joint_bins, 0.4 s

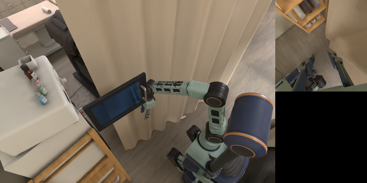R joints -28 9 -11 106 12 59 -56, 447 185 821, 6 18 -98, 93 -36 -1, 51. Torso joints 84. Camera 12 549 1835, 48 -37 -80, -70 -71 -9

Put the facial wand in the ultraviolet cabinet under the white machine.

129 127 129 126 127 131 129 94 101
